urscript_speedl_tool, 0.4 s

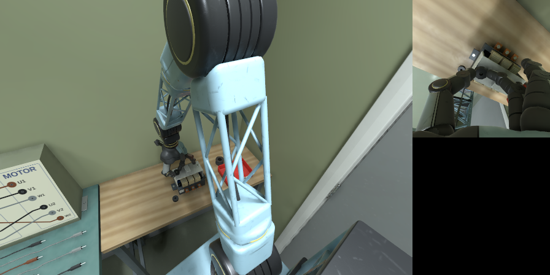R -142 676 531, 1 100 2, 60 -2 80, 21, tips 0 -23 175, 30 93 177, 0 21 177, -30 93 177. Camera 1649, 0 66 75, 100 0 0

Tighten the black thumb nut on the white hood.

speedl(in_tool([0.000, -0.003, 0.000, 0.00, 0.00, -0.06]), a=5)
rq_move(215)
set_thumb([0.000, -0.052, 0.018])
set_index([0.000, 0.000, 0.000])
set_middle([0.000, 0.074, 0.031])
set_ring([0.000, 0.000, 0.000])
